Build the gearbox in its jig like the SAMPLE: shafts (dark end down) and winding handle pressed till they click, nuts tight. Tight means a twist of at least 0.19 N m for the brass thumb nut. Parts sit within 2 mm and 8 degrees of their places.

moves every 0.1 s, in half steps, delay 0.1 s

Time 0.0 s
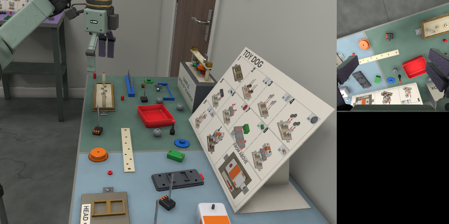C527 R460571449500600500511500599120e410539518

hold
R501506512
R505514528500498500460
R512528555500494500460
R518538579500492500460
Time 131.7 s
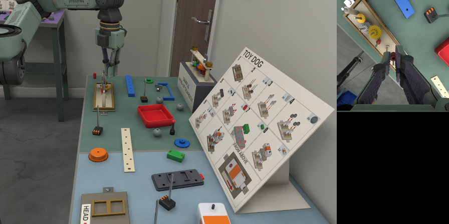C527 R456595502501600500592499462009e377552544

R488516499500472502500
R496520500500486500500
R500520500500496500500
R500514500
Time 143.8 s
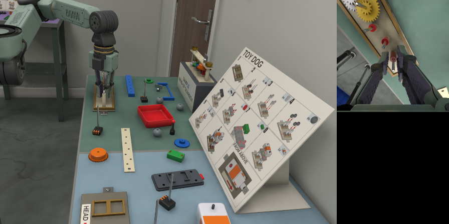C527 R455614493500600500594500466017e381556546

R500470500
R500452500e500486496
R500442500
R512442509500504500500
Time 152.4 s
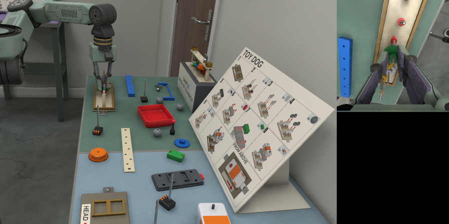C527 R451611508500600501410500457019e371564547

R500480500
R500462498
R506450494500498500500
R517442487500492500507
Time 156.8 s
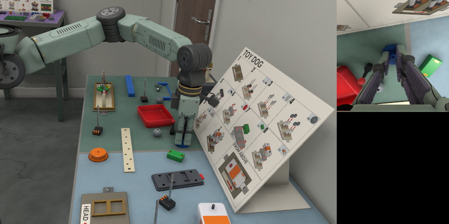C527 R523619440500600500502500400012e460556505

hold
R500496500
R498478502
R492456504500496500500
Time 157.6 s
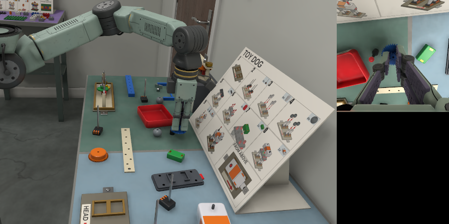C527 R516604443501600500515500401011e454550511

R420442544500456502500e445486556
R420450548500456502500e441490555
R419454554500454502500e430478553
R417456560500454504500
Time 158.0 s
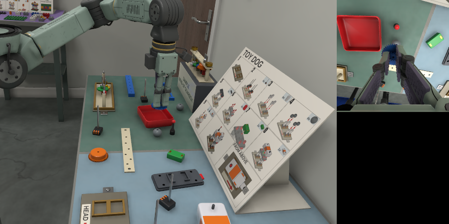C527 R499592453501600500546499411011e439546524

R421466565500458504500
R425476569500458502500
R425488575500454502500
R426502579500454502500
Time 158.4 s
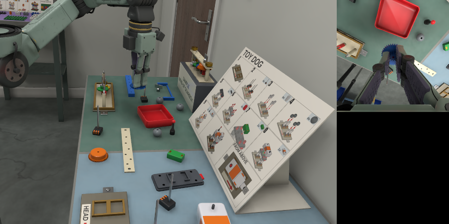C527 R482585467501600500572499431011e418542534

R430516583500454502500
R434524581500454502500e398520535
R438528577500456502500
R441532575500456502500
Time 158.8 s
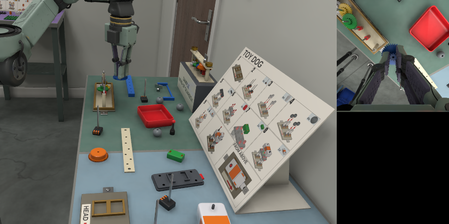C527 R467589485501600500591499459011e395545542

R447534570500460502500
R455532560500466502500
R468528545500474502500
R477526531500482500500
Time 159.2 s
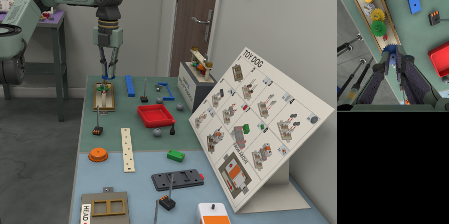C527 R456596499500600500599500486011e377549543

R487524515500490500500
R496520504
R500512500
hold
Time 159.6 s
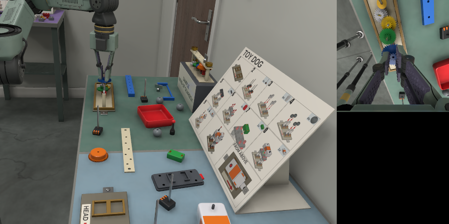C527 R454600501500600500600500492011e374551544

hold
R502504500502500500500
R502508502
R502510500
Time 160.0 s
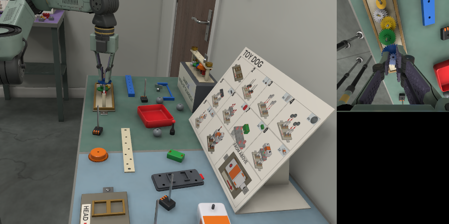C527 R454601502500600501600500492011e375551544

R500510500
R500510500
R500512500
R500516500
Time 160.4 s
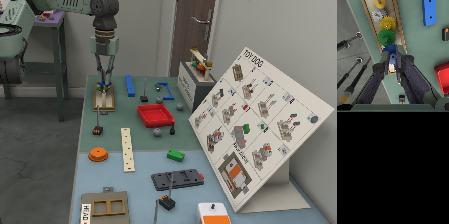C527 R454604502500600500600500492011e375552544

R500522500e502516506
R500522500
R500520500
R500516500
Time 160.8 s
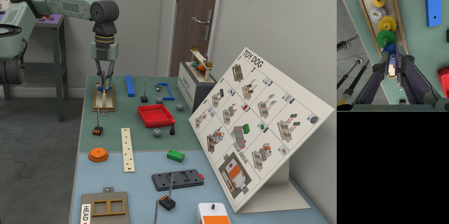C527 R454608502500600501600500492011e375555545

R500512500
R500506500
hold
hold
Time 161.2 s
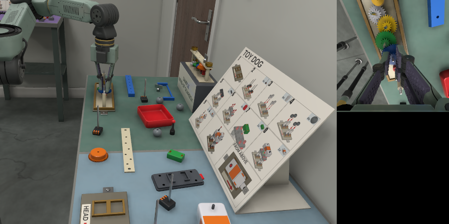C527 R454610502500600500600500492011e375555545

hold
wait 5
R500500500500500500510
R500500500500500500508
hold
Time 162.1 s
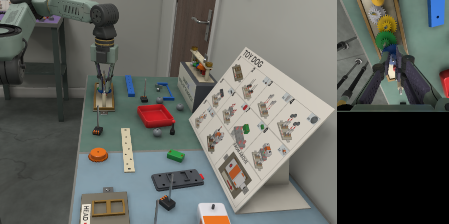C527 R454610502500600500600500492016e375555545

hold
R500492500
R500474500
R500454498
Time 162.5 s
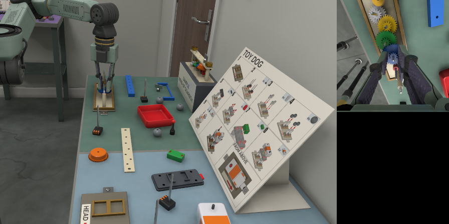C527 R454608502500600501600500492019e375554545

R500442496
R503442478500504500530
R507446442500510500500
R508454410500516502500e565464489
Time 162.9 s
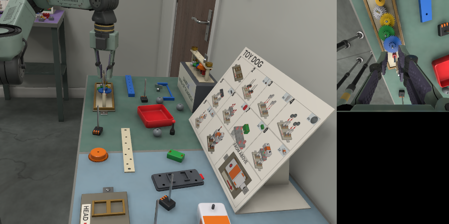C527 R455595496501600501599500489025e378547542

R509470392500518502500e594490498
R511486386498520500500e605490491
R511496386498522500500e615496485
R511502382500524500500e623496476
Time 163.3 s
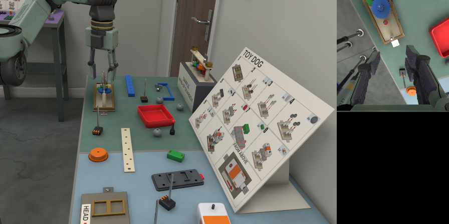C527 R457591475500600501597500476050e394544541

R511510384498526500500e632508466
R511516386498526502500e628508456
R513522388498526500500e625512444
R515530393498528500500e621522437
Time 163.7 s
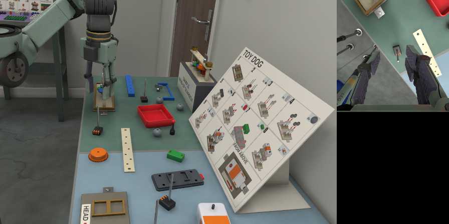C527 R460593447500600501590501456049e428544530

R515538395498528500500e609518431
R516544407498526500500e595524430
R516548417498524500500e589542434
R515550429498522500500e573542439
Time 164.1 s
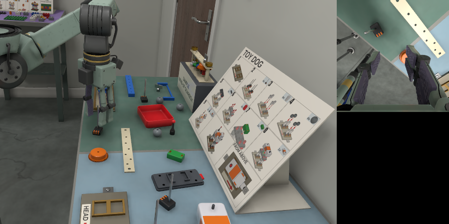C527 R463602426499600501579501439049e451550515

R513544443498518498500
R508536456498512498500
R507524474498508498500
R505516486
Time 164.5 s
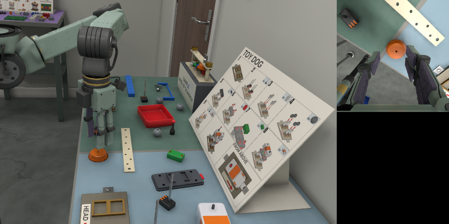C527 R465610416500600501572501431049e459554506

hold
hold
R502500500
hold
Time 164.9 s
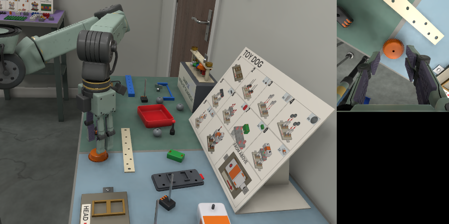C527 R465611416500600501572500431049e459554506

R502506500
R502518500500500502500
R502526500
R502526500
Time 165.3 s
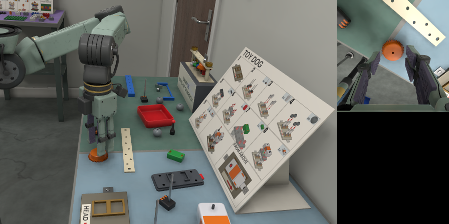C527 R466614416499600500572501431049e460556506

R500522500
R500518500
R500514500
hold
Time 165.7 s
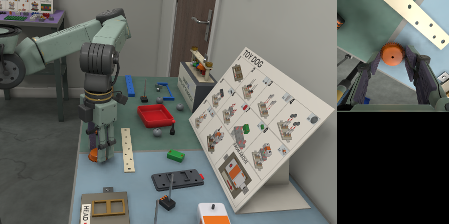C527 R466618416499600501572501431049e460557506

R500502500500500500460
R500500500500500500460
R500500500500500500460
R500500500500500500460
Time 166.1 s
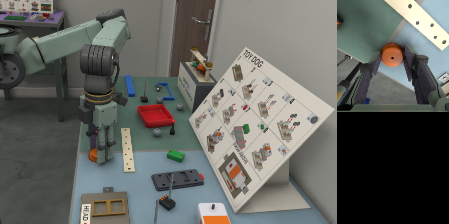C527 R466619416499600500572501431040e460557506

R500500500500500500490
R500500500500500500490
R500500500500500500490
hold
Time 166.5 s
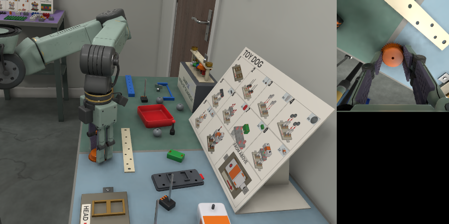C527 R466619416499600501572501431039e460557506

R500492502
R500472504
R497450516498494500500e483486517
R492430534500488500500e471478531
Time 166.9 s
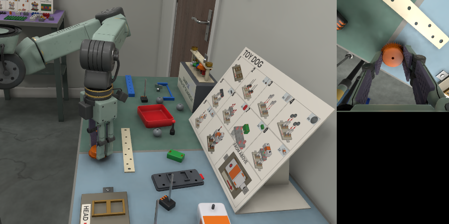C527 R465613417500600500573500432039e459555508

R490418552500484500500e456470542
R489416568502480500500e446472554
R486426583502478502500
R484442597502478502500
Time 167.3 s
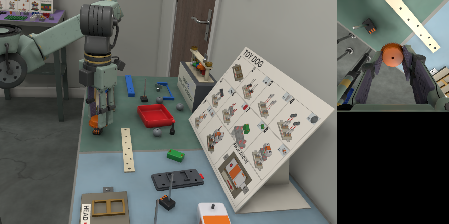C527 R463595431500600500582500443039e447550519

R483460605502478502500
R481476613502478502500
R483490615502480500500e389512573
R485502615502484500500e383516565
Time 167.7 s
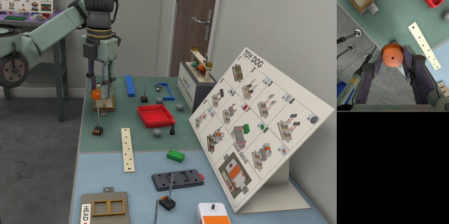C527 R459590455500600500590500456039e425552536

R485510619502486502500e371510554
R487514616502488502500e368500540
R489516608502490500500e379502527
R492516596502494500500e405512518
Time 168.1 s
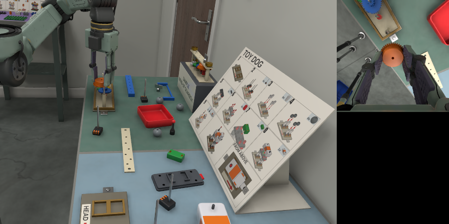C527 R456592480500600500594500465039e398554545

R495516576e428504507
R499516558e444496501
R500516538
R501518516
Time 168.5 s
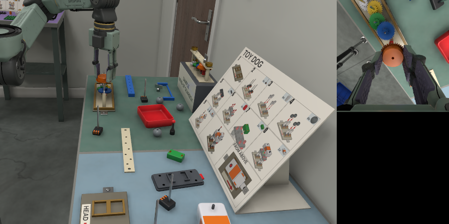C527 R455596493499600500594501466039e386556546

R500516504
R500508498
hold
R500500500
